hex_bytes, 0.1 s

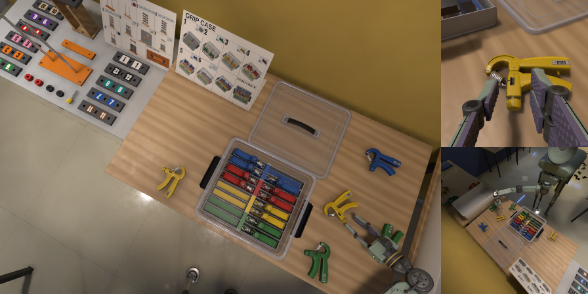R 532 1011 -65, -45 57 68, 83 -1 56, 36. Base. Camera 1090, 0 97 24, 100 0 0

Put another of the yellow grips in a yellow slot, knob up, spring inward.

7B27FB88D800800800B2E800800800
